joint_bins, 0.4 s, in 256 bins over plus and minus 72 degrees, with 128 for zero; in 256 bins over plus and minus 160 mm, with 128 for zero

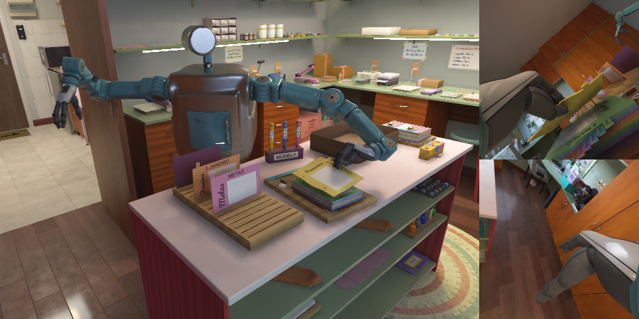R joints -37 83 79 114 87 -84 16, 432 -477 1049, 0 0 -100, 100 0 0, 96, tips 15 -12 123, 21 106 124, 4 106 125. L joints 83 78 -118 43 36 96 57, 455 540 914, 53 -64 -55, -35 42 -84, 0, tips 16 -39 124, 20 -53 125, 5 -52 125. Torso joints 215. Base. Camera 1562 395 1385, -91 -17 -38, -17 99 -3

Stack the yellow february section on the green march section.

128 128 128 128 128 128 128 255 128 128 128 128 128 128 128 128 128 131 129 127 131 117 119 127 0 128 128 128 128 128 128 128 128 128 128 128 128 128
